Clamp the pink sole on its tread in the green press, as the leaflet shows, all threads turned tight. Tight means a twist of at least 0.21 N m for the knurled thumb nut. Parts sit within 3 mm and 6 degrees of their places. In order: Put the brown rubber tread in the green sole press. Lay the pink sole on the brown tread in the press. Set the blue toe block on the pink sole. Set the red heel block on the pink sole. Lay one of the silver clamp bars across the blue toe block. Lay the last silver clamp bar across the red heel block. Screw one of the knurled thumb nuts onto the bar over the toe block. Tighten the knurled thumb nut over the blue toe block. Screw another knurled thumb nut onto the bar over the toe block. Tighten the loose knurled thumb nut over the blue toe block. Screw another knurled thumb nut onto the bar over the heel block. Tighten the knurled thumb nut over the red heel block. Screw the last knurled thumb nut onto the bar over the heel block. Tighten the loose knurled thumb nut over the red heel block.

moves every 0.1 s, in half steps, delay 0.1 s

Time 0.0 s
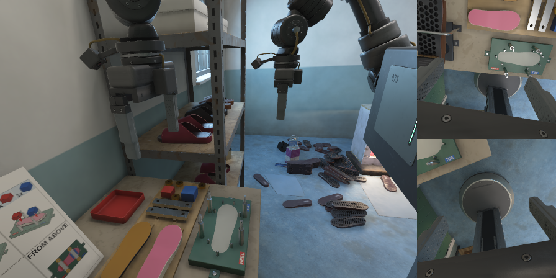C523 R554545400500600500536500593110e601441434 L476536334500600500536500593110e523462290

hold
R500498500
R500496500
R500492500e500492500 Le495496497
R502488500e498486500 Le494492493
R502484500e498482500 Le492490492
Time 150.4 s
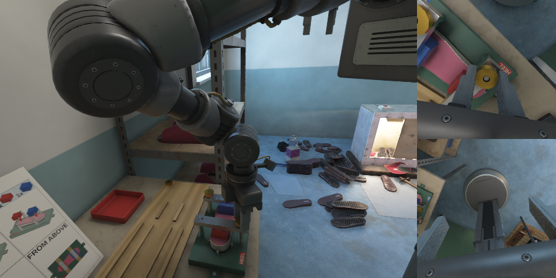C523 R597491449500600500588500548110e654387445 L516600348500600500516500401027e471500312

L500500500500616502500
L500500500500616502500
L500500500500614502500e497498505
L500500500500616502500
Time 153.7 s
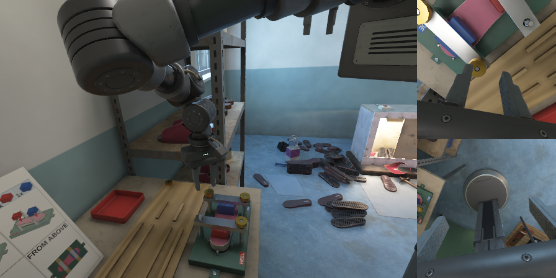C523 R597491449500600500588500548110e654387445 L492590377501600500410501456037e467497327

L437500578500380500500
L437500578500382500500
L438498575500384500500e499500564
L436498576500382502500e500496568
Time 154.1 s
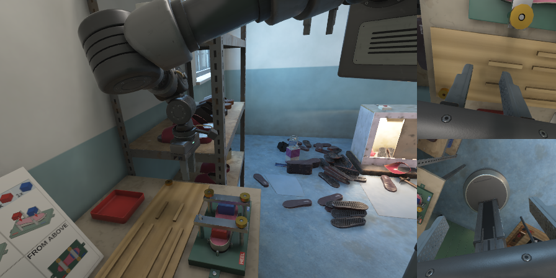C523 R597491449500600500588500548110e654387445 L479591394501600500475500403037e467500339

L436498576500382502500e503494571
L439500577500382500500e511502576
L437498578500382500500e514502583
L440504573500386500500e519502584
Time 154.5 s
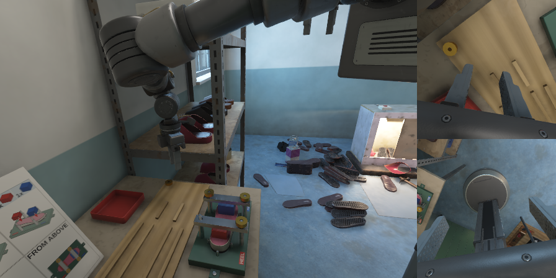C523 R597491449500600500588500548110e654387444 L466590410500600500557500418037e468499354

L452534557500412502500e525516576
L468564539500440502500
L485570516500470502500
L495558503
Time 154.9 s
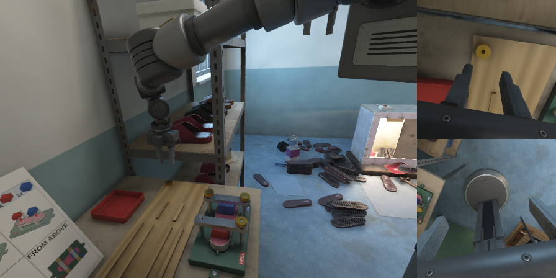C523 R597491449500600500588500548110e655387444 L456597423500600500596500470037e473502370

L499534496
L500512498
hold
L502500500
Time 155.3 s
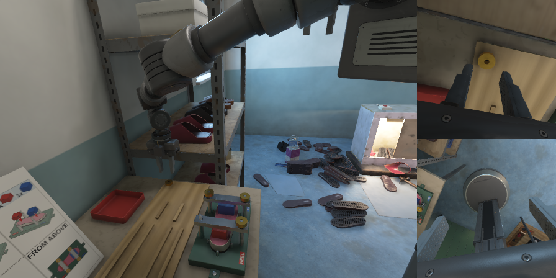C523 R597491449500600500588500548110e655387444 L455605423500600501597500475037e476507374

L502504500
L500518500
L500534500
L501544498
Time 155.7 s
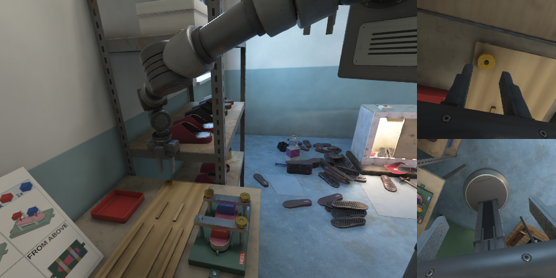C523 R597491449500600500588500548110e655387444 L455606423500600501597501475037e477508374

L500542500
L500534500
L500524502
L500520498
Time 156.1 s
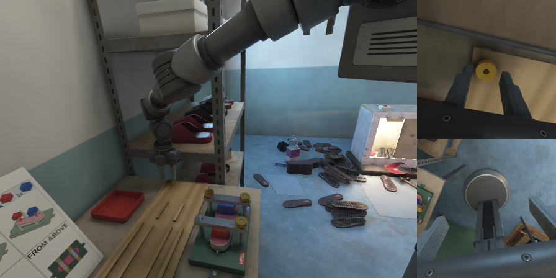C523 R597491449500600500588500548110e655387444 L455615423500600501597500475037e482512379

L500520500500500500482
L500514500
hold
hold
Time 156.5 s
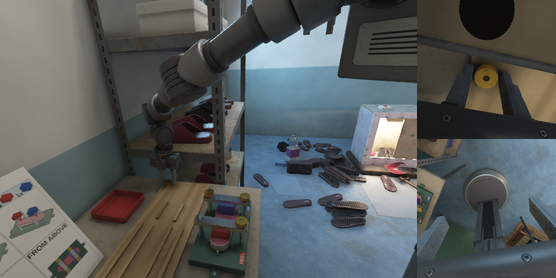C523 R597491449500600500588500548110e655387444 L455619423500600501597500475030e485515382

hold
hold
L500480498
L500454498
L501420498
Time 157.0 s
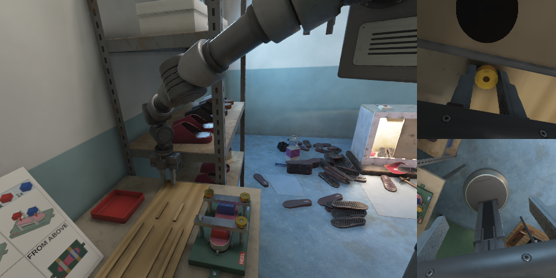C523 R597491449500600500588500548110e655387444 L455618423500600500597500475029e484514380

L508398490500494498500
L518392465500478498500
L532406438500462498500e453456401
L544438413500448500500e460460390
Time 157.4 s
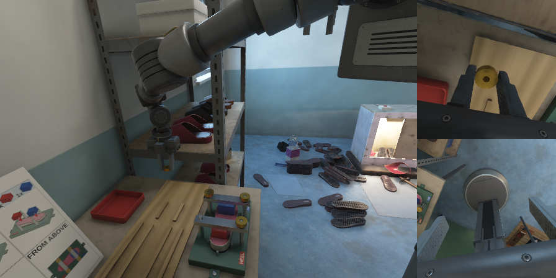C523 R597491449500600500588500548110e655387444 L457599420500600500598501481029e473505367

L554472396500436498500e471468392
L560494386499430496500e483480389
L560500386499430496500e492486393
L560502386500430498500e499486395
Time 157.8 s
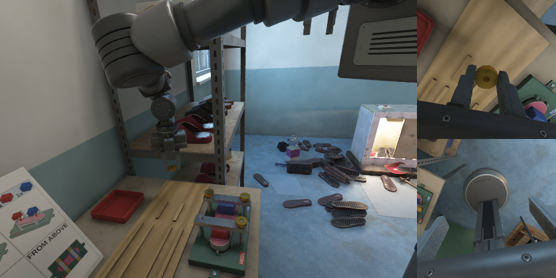C523 R597491449500600500588500548110e655387445 L467590400499600501597501524029e466498344

L560502386500428498500e502480401
L560502386500430498500e507476403
L560500386500430498500
L558500393501432498500
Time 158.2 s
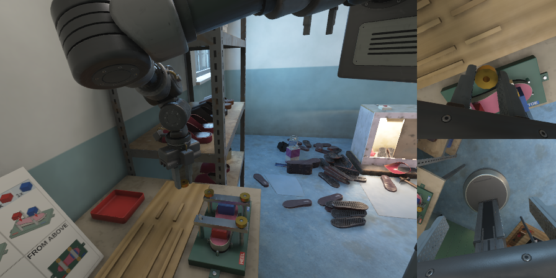C523 R597491449500600500588500548110e655387445 L479590376499600500573500569029e467494323

L552504403501438498500
L535518434500458500500
L517530467500478500500
L504524491
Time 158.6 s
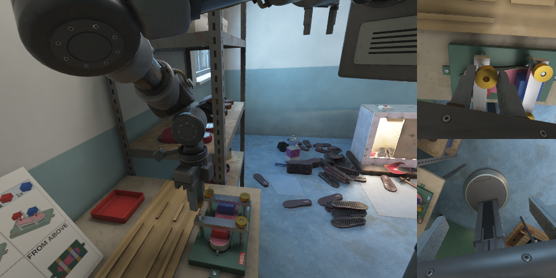C523 R597491448500600500588500548110e654387445 L489592356500600501538499592029e469488309

hold
hold
hold
L502500500
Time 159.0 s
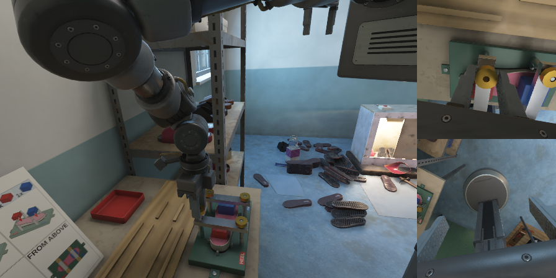C523 R596491449500600500588500548110e654387445 L490595355500600501535499594029e469489308

L504504499
L502508500498500500500
L500512500
L500514500
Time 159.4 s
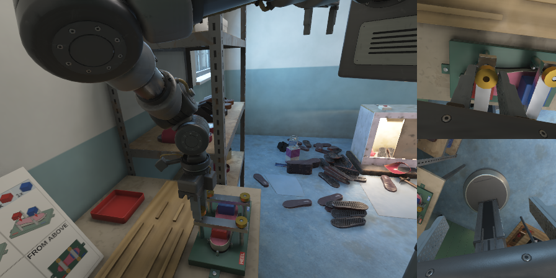C523 R597491448500600500588500548110e654387445 L490596355500600500535500594029e470490309

L500514500
L500516500
hold
hold
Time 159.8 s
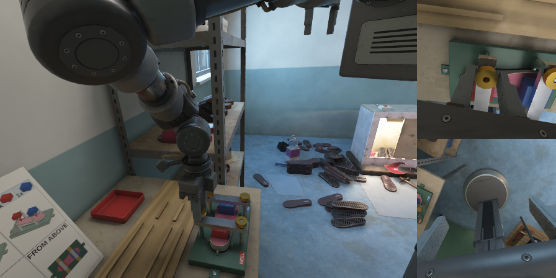C523 R597491448500600500588500548110e654387445 L490597355499600500535500594029e470491309

hold
L496504501
L496496501
L498486500
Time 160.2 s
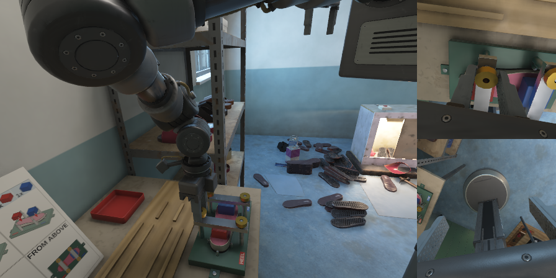C523 R597491449500600500588500548110e654387445 L490597355499600500535500594029e470491309

L500482500
L502488500
hold
hold
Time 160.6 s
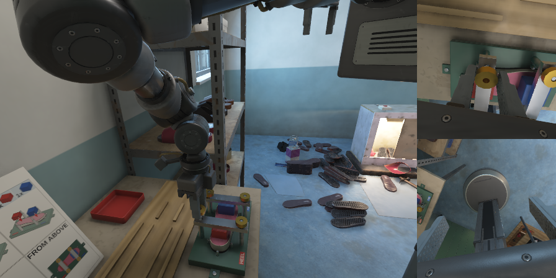C523 R597491449500600500588500548110e654387445 L490595355500600500535500594029e469490309

hold
hold
hold
L504500499496500483500
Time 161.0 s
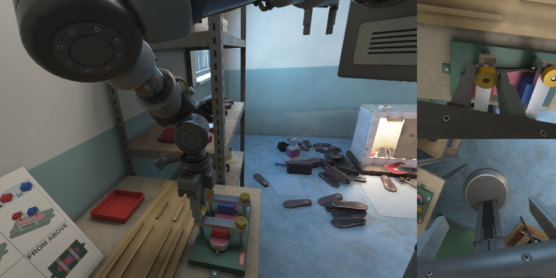C523 R596491449500600500588500548110e654387445 L490595355500600500535500594029e469490309

L506500500492500467500
L500500502494500475500
L498504500498500490500
L498508500
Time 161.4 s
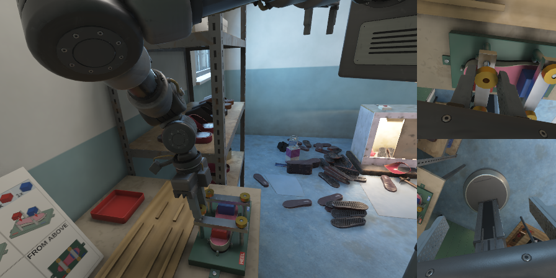C523 R597491449500600500588500548110e654387445 L490595355515599496535498594029e469490310

L500512500
L502514500
L502516500
L500512500
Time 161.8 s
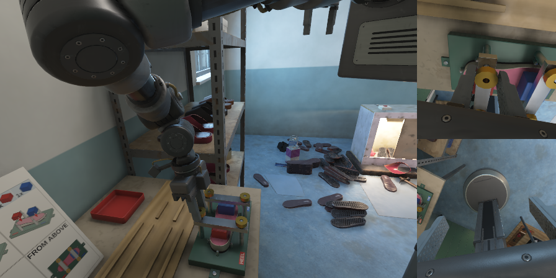C523 R597491448500600500588500548110e654387445 L490597355516599496535498594029e469491311

hold
hold
hold
L502500500500548500500
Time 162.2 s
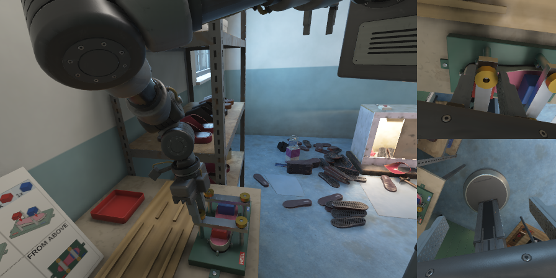C523 R596491449500600500588500548110e654387445 L490599355516599496535498594029e469492311

L502500500500598500500
L502500500500620500500
L502500500500622500500
L502500500500620500500e497514528
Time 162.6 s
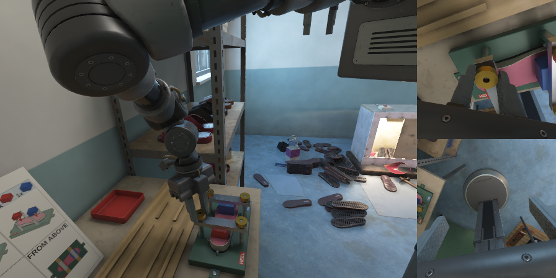C523 R596491449500600500588500548110e654387445 L490599355511599489579498562029e469495315

L502500500500620502500
L502500500500622500500
L502500500500620500500
L502500500500620500500
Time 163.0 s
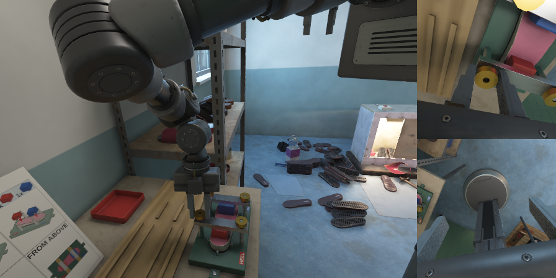C523 R597491449500600500588500548110e654387445 L490599355498599484598499479029e469498320

L502500500500620500500
L502500500500622500500
L502500500500620500500e500480475
L502500500500620500500
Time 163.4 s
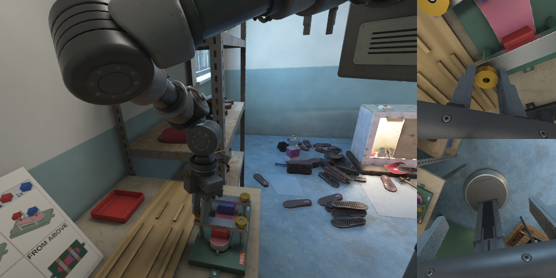C523 R597491449500600500588500548110e654387445 L490599355487599492547499412029e469498317

L502500500500616500500
L502500500500614500500
L502500500500612500500
L502500500500614502500
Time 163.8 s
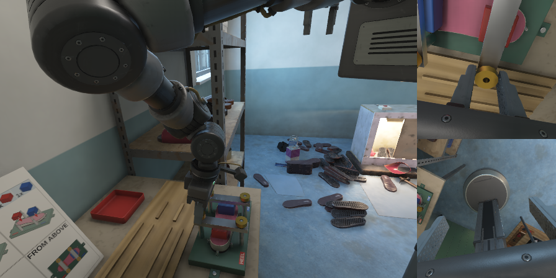C523 R597491449500600500588500548110e654387445 L490599355485599504466499406029e470492310

L502498500500618502500
L502498500500620500500
L502498500498622500500
L502498500499622502500
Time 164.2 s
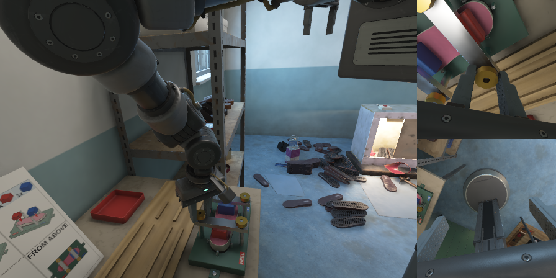C523 R597491448500600500588500548110e654387445 L490599355493599515407499462029e471487304

L502498500500620502500
L502498500500620502500
L502498500500618502500
L502498500500586502500
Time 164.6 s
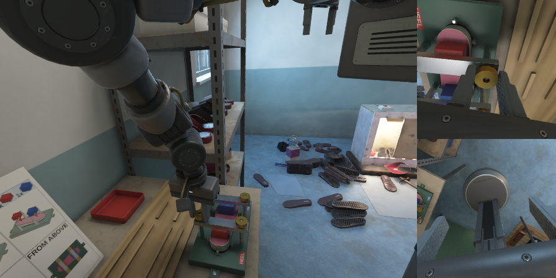C523 R596491449500600500588500548110e655387445 L490599355507599515412499547029e471485304

L502498500500540502500
hold
hold
L500498500502496501510
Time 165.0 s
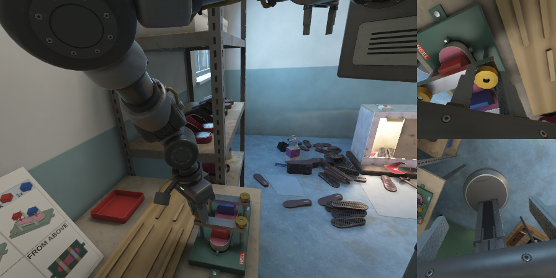C523 R596491449500600500588500548110e655387444 L490599355512599511436499577029e470486305

L500498502500488502507
L500500502499450502500
L499500504499408502500
L499500502499388502500
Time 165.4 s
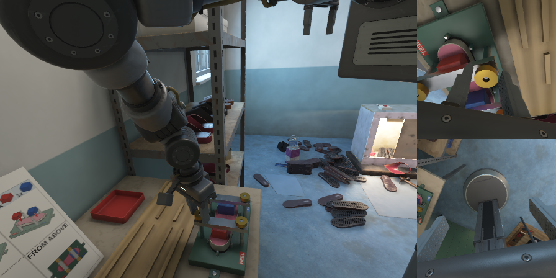C523 R597491449500600500588500548110e654387445 L490599355510599512425499567036e470486305

L499500502496384501500
L498500500496384499500e497508511
L498500500498384499500
L498500500498384499500
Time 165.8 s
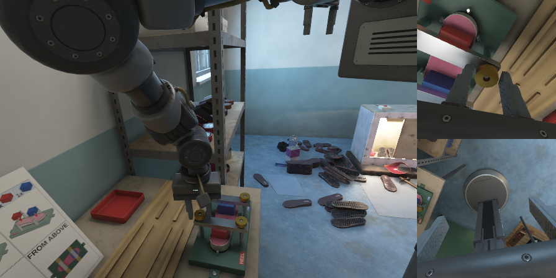C523 R597491448500600500588500548110e654387445 L490599356498599513400499490036e470487305

L500500498497384497500
L500500498497386497500
L499500496497382497500
L501500496499382496500
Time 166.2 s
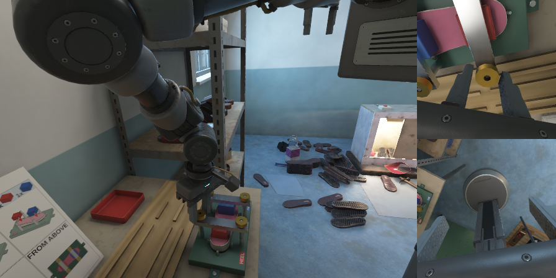C523 R597491449500600500588500548110e655387444 L489599355491599506441500420036e470490308

L501500498499382496500
L501500498499384496500e495506520
L502500500501384496500
L502500500501382496500
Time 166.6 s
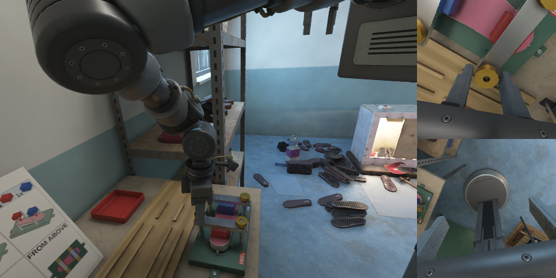C523 R597491449500600500588500548110e654387445 L490599355493600498521500402036e469493312

L504500499503384495500
L502500500503384497500
L500500500504386499500
L502500500502384500500
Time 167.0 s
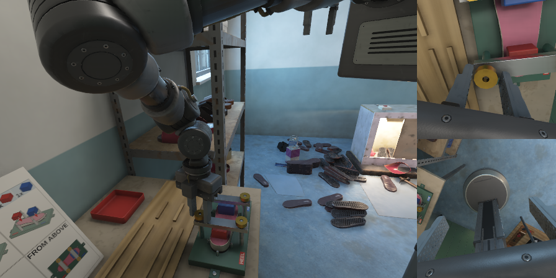C523 R597491449500600500588500548110e654387445 L490599355498600496587500451036e469493312

L502498500504384499500
L500498502504382499500
L500500502504384501500
L500500502502386501500
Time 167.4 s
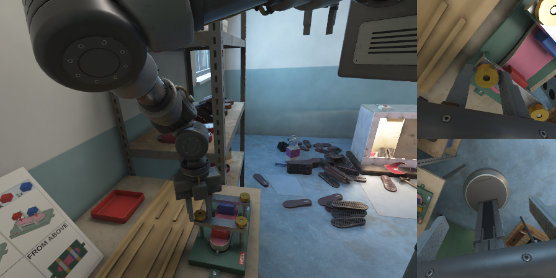C523 R597491449500600500588500548110e654387445 L490599355501600498594500534036e470492310

L500500500502392501483e498492499
L500500500502428501500
L500498500500478500500
L500498500500542500500
